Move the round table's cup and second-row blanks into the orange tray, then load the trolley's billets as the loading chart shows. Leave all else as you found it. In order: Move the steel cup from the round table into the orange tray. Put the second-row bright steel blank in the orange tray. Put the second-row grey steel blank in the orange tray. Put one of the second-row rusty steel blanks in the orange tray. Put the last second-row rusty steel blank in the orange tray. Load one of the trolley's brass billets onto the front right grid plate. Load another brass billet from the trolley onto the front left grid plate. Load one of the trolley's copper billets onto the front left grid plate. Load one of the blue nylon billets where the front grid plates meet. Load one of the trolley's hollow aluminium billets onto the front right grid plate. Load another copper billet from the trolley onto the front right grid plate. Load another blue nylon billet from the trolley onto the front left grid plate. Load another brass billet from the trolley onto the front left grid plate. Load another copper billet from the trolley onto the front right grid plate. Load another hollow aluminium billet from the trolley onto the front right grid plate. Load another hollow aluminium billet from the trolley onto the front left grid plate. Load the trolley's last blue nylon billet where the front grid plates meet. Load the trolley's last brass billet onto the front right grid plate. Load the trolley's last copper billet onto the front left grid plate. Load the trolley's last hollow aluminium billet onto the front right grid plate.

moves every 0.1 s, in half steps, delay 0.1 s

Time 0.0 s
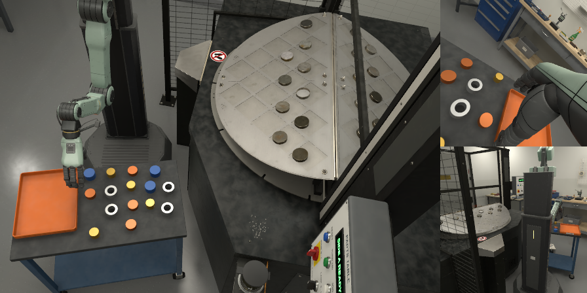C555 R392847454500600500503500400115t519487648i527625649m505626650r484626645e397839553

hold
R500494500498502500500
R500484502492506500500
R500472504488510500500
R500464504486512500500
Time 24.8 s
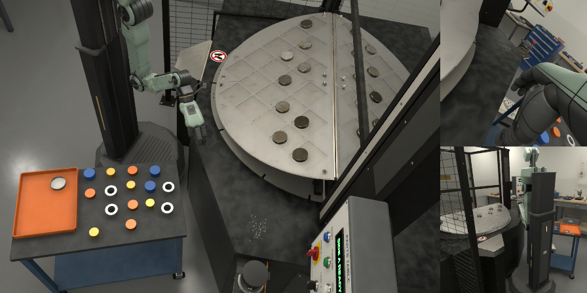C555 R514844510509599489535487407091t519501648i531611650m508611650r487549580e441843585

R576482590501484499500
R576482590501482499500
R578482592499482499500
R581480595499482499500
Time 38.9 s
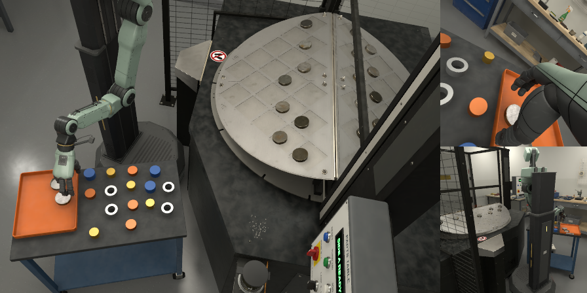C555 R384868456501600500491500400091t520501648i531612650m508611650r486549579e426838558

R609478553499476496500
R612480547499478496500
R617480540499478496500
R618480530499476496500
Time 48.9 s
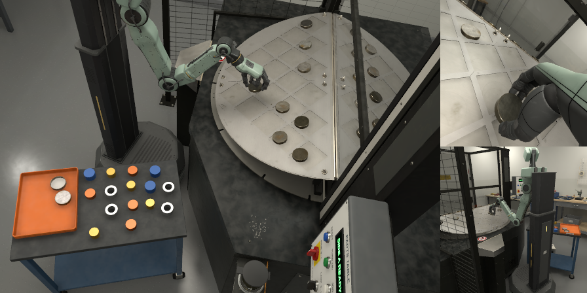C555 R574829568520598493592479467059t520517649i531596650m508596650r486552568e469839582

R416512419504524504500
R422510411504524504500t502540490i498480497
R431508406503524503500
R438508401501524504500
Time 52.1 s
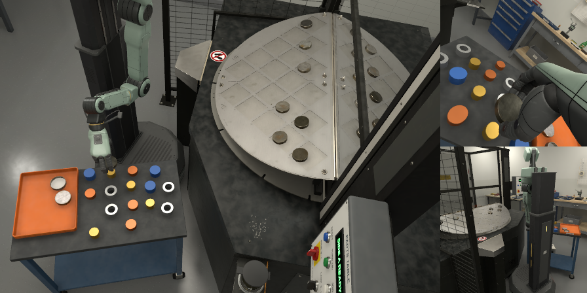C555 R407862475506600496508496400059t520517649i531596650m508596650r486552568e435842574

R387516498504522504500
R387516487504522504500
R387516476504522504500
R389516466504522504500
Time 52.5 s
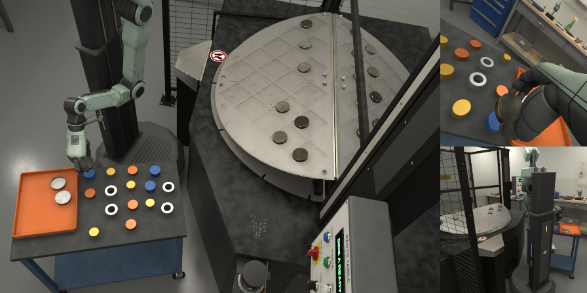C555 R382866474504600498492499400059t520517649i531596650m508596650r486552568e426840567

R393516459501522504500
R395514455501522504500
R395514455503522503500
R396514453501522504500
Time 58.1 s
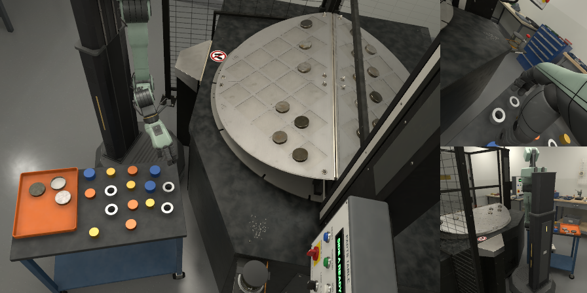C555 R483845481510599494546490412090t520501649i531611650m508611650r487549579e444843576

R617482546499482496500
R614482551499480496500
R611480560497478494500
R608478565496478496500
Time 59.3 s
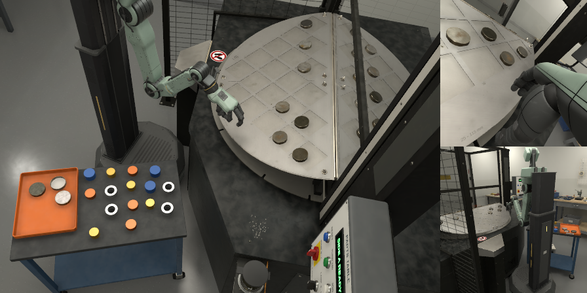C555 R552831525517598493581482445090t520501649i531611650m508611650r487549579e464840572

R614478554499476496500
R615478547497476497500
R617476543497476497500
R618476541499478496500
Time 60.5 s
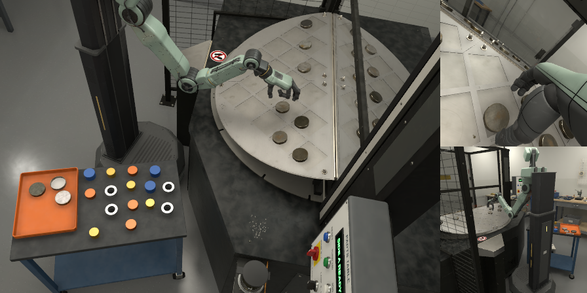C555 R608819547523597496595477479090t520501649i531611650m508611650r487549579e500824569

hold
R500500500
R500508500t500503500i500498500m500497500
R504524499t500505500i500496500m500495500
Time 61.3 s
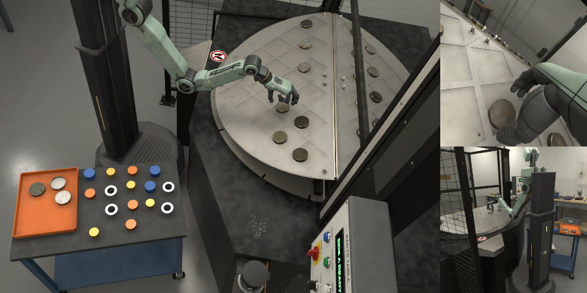C555 R610829546523597496595477479077t520508649i531605650m508604650r487549579e497826570

R507534499t500504500i500496500m500495500
R506522500t500504500i500496500m500495500
R504512499t500504500i500496500m500495500
R501506499t500504500i500496500m500495500
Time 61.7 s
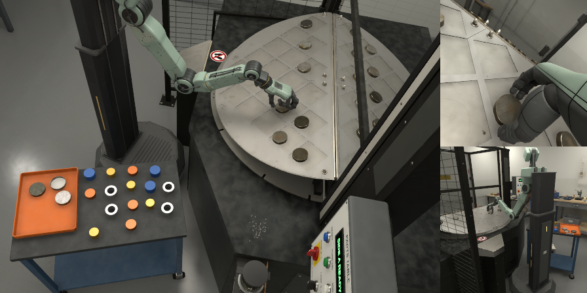C555 R611835546523597496595477479066t520513649i531600650m508597650r487549579e495827570

Rt500504500i500495500m500494500
Rt500499500i500495500m500499500
Ri500495500
Rt500503500i500499500m500497499
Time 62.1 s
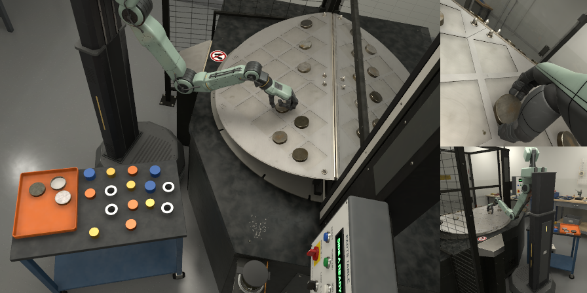C555 R611835546523597496595476479065t520512649i531596650m508596650r487549579e495827570

Rt500508500i500499500m500496499r500500497
Rt500509500
R503498500i500498499m500496499r500500496
R513494499r500500497
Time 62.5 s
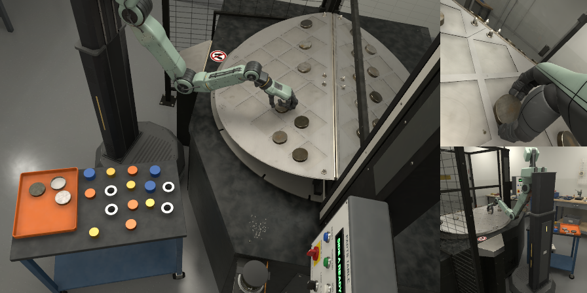C555 R611835546523597496595477479063t520514649i531596650m508595650r487549576e495827570

R520494497r500500497
R518494496r500500497
R514502497r500501497
R510514499
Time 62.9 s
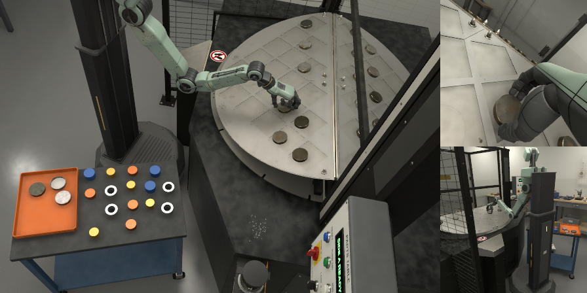C555 R615834546523597496595477479063t520513649i531595649m508595650r487549572e498825569

R507518499r500501497
R504516499
hold
hold
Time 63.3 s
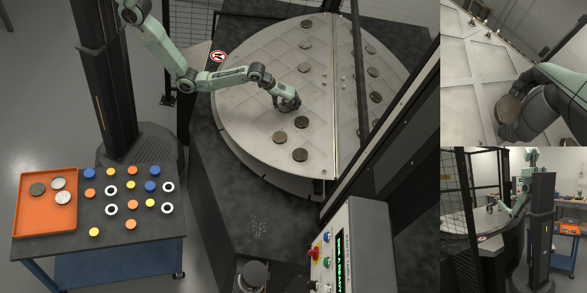C555 R616835545524597496595476479062t520513649i531594649m508594649r487550569e498825569

R503508500t501513499i499498501m500496500r500501500
R500498500t502525497i499492500m500491499r500500501
R493472501t503538492i498486498m499484496
R483444500t503541491i498483497m499482495r500501499
R452438488501506501500t503541490i498481496m500479494
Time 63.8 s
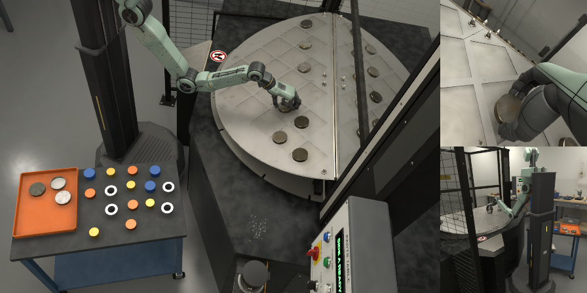C555 R615832546523597496595476479060t520516649i531595650m508595650r487550570e499824569

R420454475501512501500i498480497r500501498
R403480463501516501500
R399502459503516503500r500500499
R399514459504516504500
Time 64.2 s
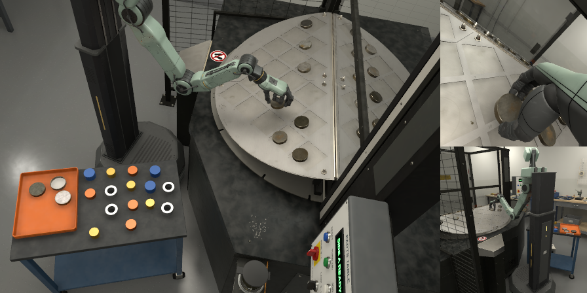C555 R597824540523597495593477470060t520516649i531595650m508595650r487551568e489830568

R397514457503518503500
R397512457503518503500
R397512455504518504500
R398514452501520504500
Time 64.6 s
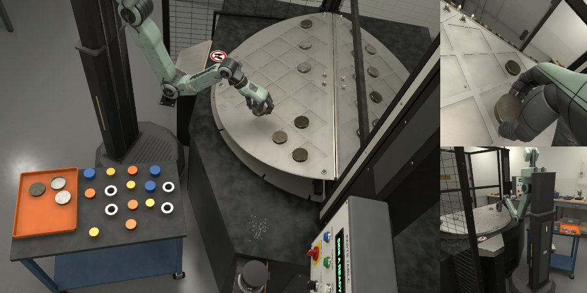C555 R575828530521598495588479458060t520516649i531595650m508595650r487551568e475836569

R399518450501518504500
R403518449503518503500
R405518445503518503500
R406522443503518506500
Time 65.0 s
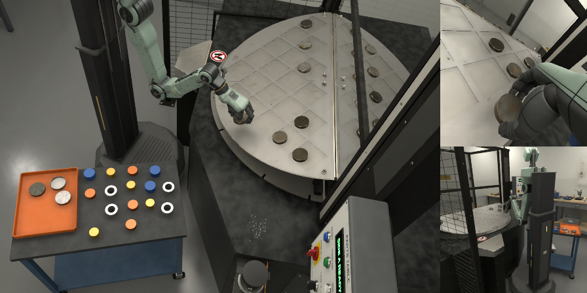C555 R553832519519598494582481445060t520516649i531595650m508595650r487551568e461840571

R406524441503520506500
R410522439503520503500
R410522439501518501500
R409522441501518504500
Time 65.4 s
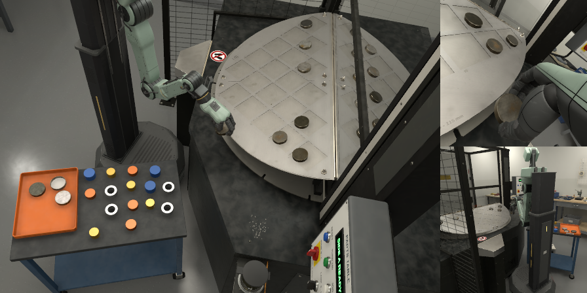C555 R533837506516598494573484434060t520516649i531595650m508595650r487551568e452842573

R408522442501518504500
R406520443503518503500
R403520446503518503500
R403518449500518503500t502540490
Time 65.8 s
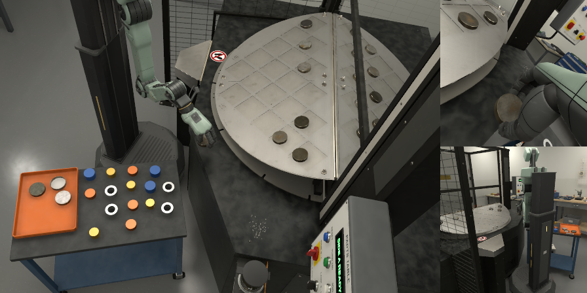C555 R513843493514599495564487424060t520516649i531595650m508595650r487551568e447843575

R402518453500518503500
R400518457501518504500
R399516462501516504500
R397514460503516503500
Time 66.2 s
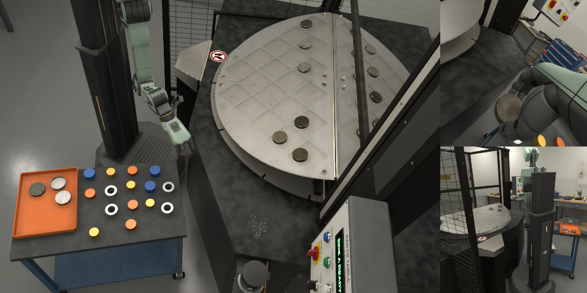C555 R491847483512599494554488416060t520516649i531595650m508595650r487551568e443843577

R397514460503518503500
R396514462501518504500
R397516463501516504500
R399516464501516504500
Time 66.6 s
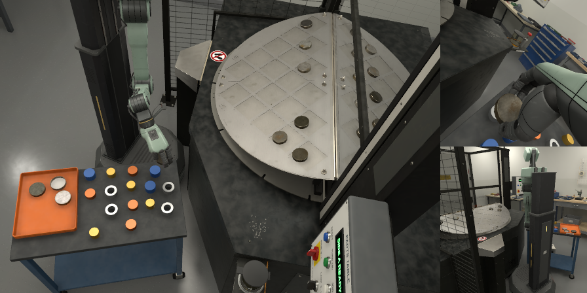C555 R468851474510599495543491410060t520516649i531595650m508595650r487551568e442843575

R397516466501518504500
R396514467503518503500
R394514469503518503500
R393516470501518504500
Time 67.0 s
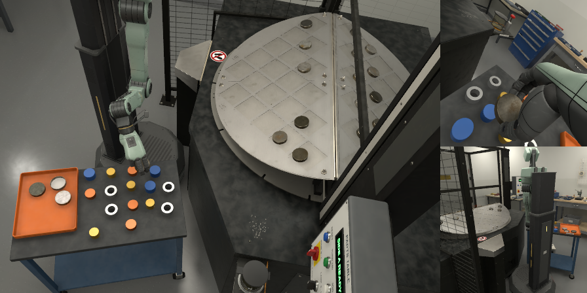C555 R445855467509600496531493405060t520516649i531595650m508595650r487551568e438842570

R393516473501518504500
R396518476503518503500
R394516474503520503500
R394516474501520504500
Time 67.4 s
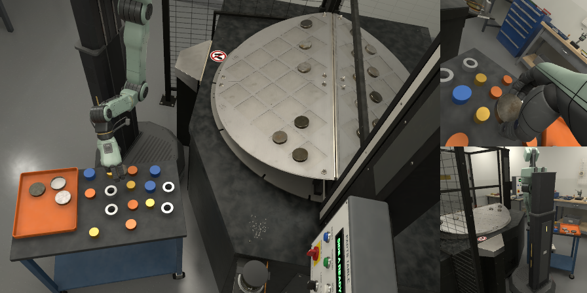C555 R421860461507600497518496402060t520516649i531595650m508595650r487551568e433841564

R394516474501518504500
R396516470503518503500
R396516467503518503500
R397516466503518506500
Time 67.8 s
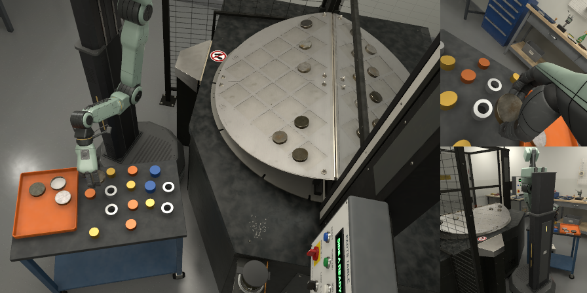C555 R398864455506600498504498400060t520516649i531595650m508595650r487551568e425838556

R397516463503520506500
R397514460501520504500
R399514459501518504500
R400514457501518504500
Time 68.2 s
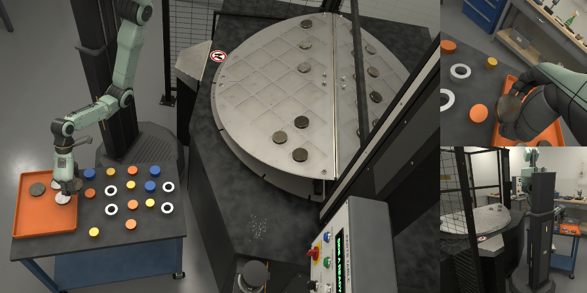C555 R375868447503600500490501401060t520516649i531595650m508595650r487551568e415832545

R400514457501518504500
R402514459500518503500
R407514459500516503500
R421524465501514504500
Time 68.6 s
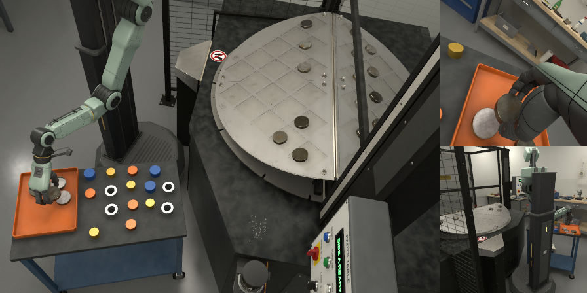C555 R353873438503600502477503403060t520516649i531595650m508595650r487551568e403821534

R437534472500512506500
R455542479499510504500
R478546488
R496548496
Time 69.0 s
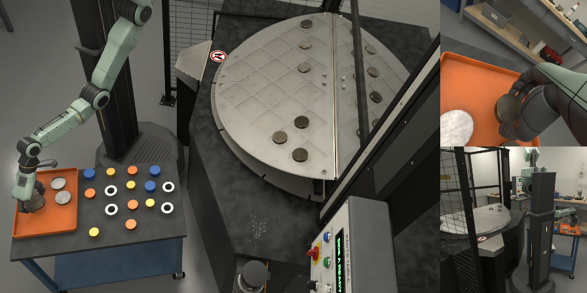C555 R340882433502600503469504405060t520516649i531595650m508595650r487551568e396813528

R504538499
R504522499
hold
hold
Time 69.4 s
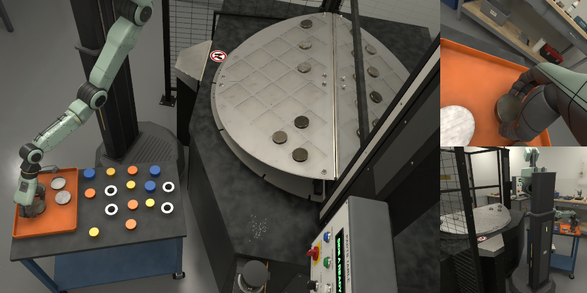C555 R340890432501600503469503405060t520516649i531595650m508595650r487551568e396812527

hold
hold
R500502500t501525496i499488499m500487498
Rt500504500i500498500m500498500
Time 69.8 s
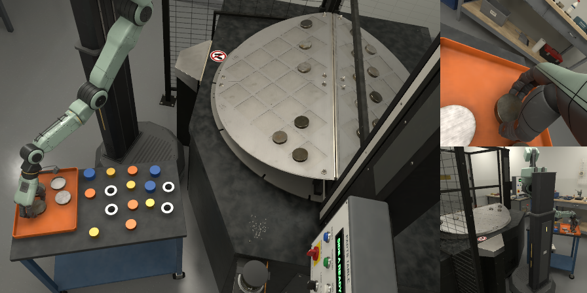C555 R340890432501600503469503405060t520516649i531595650m508595650r487551568e396812527

R500500500t500499500i500501500m500501500
hold
Rt500501500i500501500m500501500
R501496501t500500499i500501500m500501500
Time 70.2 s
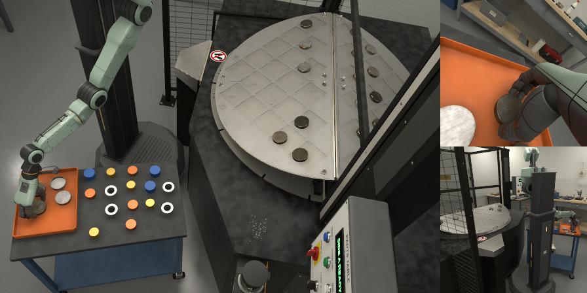C555 R340890432501600502469502405064t520513649i531596650m508596650r487551568e396812527

R501478501t500497500i500504500m500504500
R503454500t500493500i499508500m500508500r500498505
R513432502500498500500t500492500i499511500m500510500r500499506
R521422505500496500500t500492500i500511500m500510500r500499506
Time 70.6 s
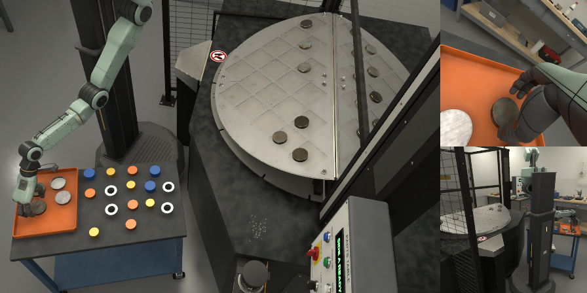C555 R341881432500600502469502405078t520508649i530604650m508604650r487550572e398815529

R541430511500492497500t500494500i500508500m500508500r500499506
R572456520500488497500i500503500m500504500r500499506
R596474527500484497500m500501500
R611478529499482496500
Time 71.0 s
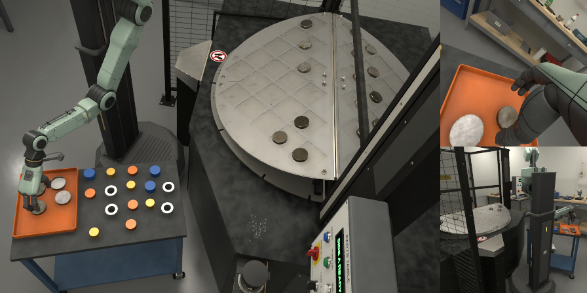C555 R355869436501600501477501403091t520502649i530611650m508611650r487549579e406823536

R618478530499480496500
R620478532499480496500r500499501
R621478533499480496500
R621478533499480496500
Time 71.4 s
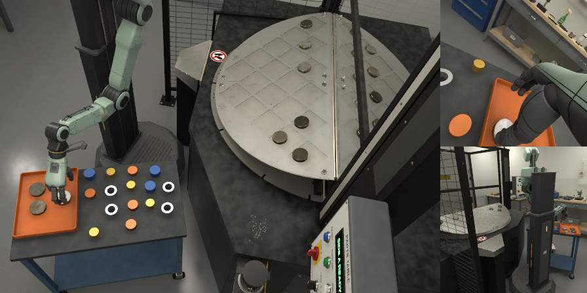C555 R381864443502600498491499400091t520501649i530611650m508611650r487548580e419833545

R620478532499480496500
R620478532500478494500
R620478532500478494500
R620478532499480496500
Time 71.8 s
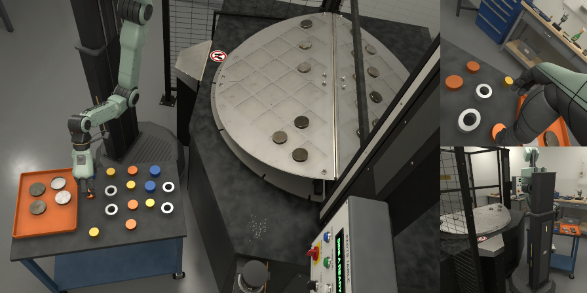C555 R407858450504600497507497400091t520501649i530611650m508611650r487548580e428837554

R621478533499480496500
R621478533497480494500
R620478532497480494500
R618478530499480496500
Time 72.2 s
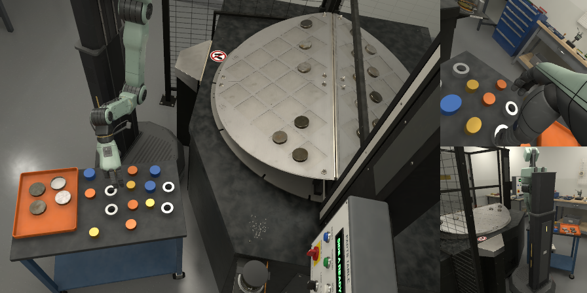C555 R434853457506600495521494402091t520501649i530611650m508611650r487548580e436840561

R620478532499478496500
R623476532499478496500
R623476532499480496500
R620476532499480496500
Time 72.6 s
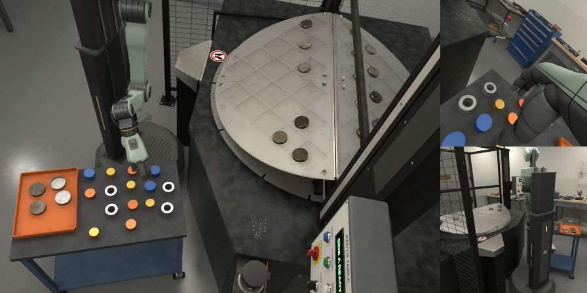C555 R463847465509599495537492408091t520501649i530611650m508611650r487548580e441841565

R620478532497480494500
R621478530497480494500
R623476532499478496500
R620476532499478496500
